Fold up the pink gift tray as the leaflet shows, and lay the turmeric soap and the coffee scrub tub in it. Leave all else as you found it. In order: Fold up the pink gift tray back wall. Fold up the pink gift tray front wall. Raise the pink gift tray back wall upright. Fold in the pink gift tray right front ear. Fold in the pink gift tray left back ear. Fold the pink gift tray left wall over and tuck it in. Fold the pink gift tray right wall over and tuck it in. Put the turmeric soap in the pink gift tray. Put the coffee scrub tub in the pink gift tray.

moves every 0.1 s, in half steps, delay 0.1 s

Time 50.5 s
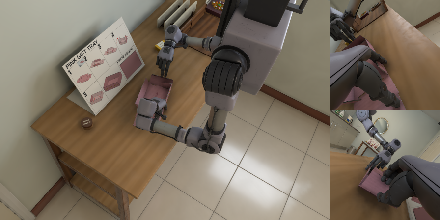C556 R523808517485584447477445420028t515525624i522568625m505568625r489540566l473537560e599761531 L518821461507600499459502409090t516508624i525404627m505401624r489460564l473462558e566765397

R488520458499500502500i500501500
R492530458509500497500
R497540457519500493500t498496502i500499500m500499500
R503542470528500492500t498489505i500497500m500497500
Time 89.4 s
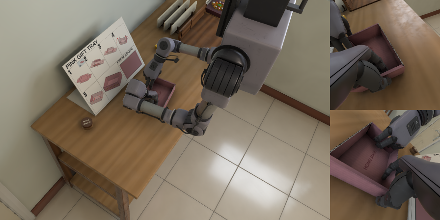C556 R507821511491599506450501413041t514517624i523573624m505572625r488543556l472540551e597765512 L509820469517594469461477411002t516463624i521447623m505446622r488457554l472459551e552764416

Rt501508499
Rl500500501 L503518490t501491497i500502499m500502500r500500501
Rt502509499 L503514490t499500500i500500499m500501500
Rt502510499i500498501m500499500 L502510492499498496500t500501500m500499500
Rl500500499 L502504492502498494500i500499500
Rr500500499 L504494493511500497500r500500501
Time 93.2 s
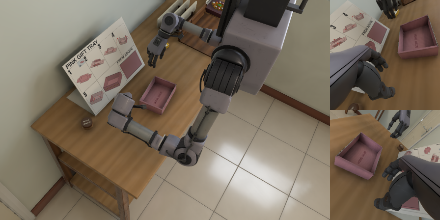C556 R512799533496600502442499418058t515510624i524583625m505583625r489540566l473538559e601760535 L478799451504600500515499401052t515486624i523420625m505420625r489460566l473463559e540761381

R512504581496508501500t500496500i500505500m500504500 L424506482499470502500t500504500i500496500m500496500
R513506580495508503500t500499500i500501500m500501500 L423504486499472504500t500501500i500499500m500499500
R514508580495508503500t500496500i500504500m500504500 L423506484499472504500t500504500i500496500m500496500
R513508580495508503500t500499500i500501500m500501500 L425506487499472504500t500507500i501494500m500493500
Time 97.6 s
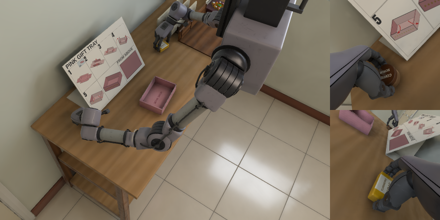C556 R520820582492599491431488428070t515505625i525591626m505591625r489540563l473538556e592747558 L430818443500600500567500426047t515482624i524419625m505421625r489460565l473462559e515753393

Rl500500498 Lt502481496i499511499m500509498r500500497
Rm500488499r500500497l500500498 Lt502480496i499512499m500509498r500500497l500500498
Rl500501498 Lt502478495i499514498m500512497l500500498
Lr500500497l500500498
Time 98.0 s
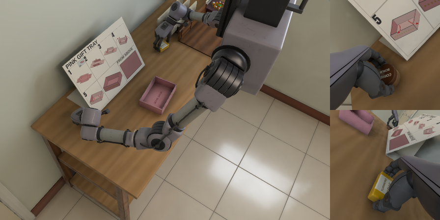C556 R520820582492599491431488428070t515505625i524590626m505590625r489540560l473538554e592747558 L430818443500600500567500426045t515481624i524420625m505422625r489460561l473462556e515753393

Rr500501498l500501498 Li499514498l500500498
hold
Lt503478495r500499497l500499498
Rr500501499l500501499
hold
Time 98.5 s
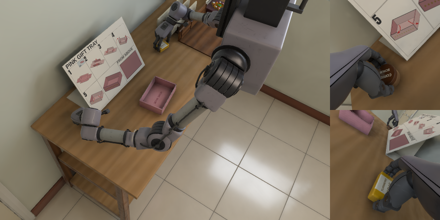C556 R520820582492599491431488428070t515505625i524590626m505590625r488541557l473539552e592747558 L430818443500600500567500426044t515481624i523420625m505423625r488459558l473462553e515753393

R501492498 L500490500m500510498r500499499l500499499
R499476497 L502476501
R493450489 L508452501500506500500
R485426474500496500500 L516428503500514500500r500499499l500499499
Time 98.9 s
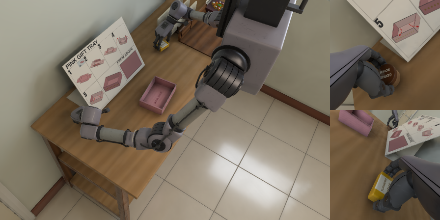C556 R520816581492599491431488428070t515505625i524590626m505590625r488542557l472540551e594747558 L430815443500600500567500426044t515481624i523420625m505423625r488458556l472461552e516753392

R478422451500494500500 L526422504500522500500
R467438431500492500500 L536442505501530498500
R460456416498490499500 L542460505501536498500
R455474410497490501500 L545478504501536498500
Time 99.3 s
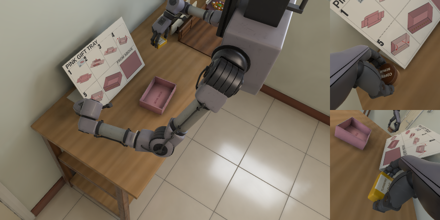C556 R515802570493599492435489425070t515505625i524590626m505590625r488542557l472540551e599748557 L436801444499600500553500415044t515481624i523420625m505424625r488457555l472460551e517753387

R454486408497490501500 L544488506500536500500
R454494406500488500500 L546494506501536498500
R454496408500488500500 L542496505501536498500
R452498407500490500500 L542498507501536498500
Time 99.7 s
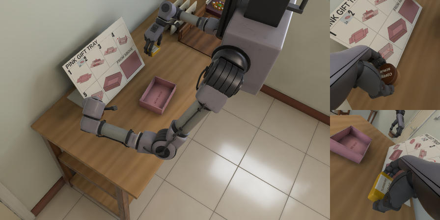C556 R505800551493599491441489420070t515505625i524590626m505590625r488542557l472540551e593754548 L446799446499600500529500404044t515481624i523420625m505424625r488457555l472460551e519754385

R454500408498490499500 L544500506501536498500
R455502410497488501500 L544500506500536500500
R454504406499488502500 L544500508500536500500
R456504408500490500500 L540500506501534498500
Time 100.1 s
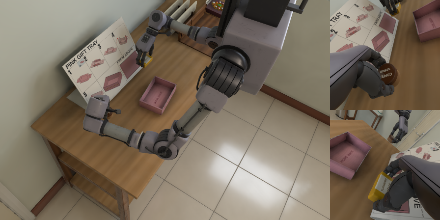C556 R496800531494599490448488416070t515505625i524590626m505590625r488542557l472540551e583758535 L455798447499600500503500400044t515481624i523420625m505424625r488457555l472460551e522755385

R454504406500490500500 L544500506499536497500
R454506408500490500500 L542500505498536499500
R454508408500490500500 L544502506500536500500
R454508408500488500500 L544502506501536498500
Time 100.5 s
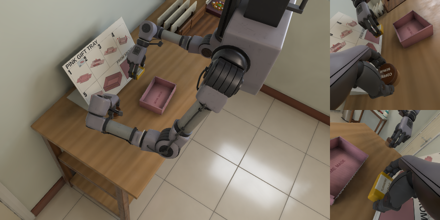C556 R486802511495599490454489412070t515505625i524590626m505590625r488542557l472540551e574759522 L464799448499600500477499403044t515481624i523420625m505424625r488457555l472460551e523756387

R459506418499490502500 L536502505501530498500
R468504435499492502500 L528500505501524498500
R480502456 L522500505500516500500
R491502481 L510500503500508500500
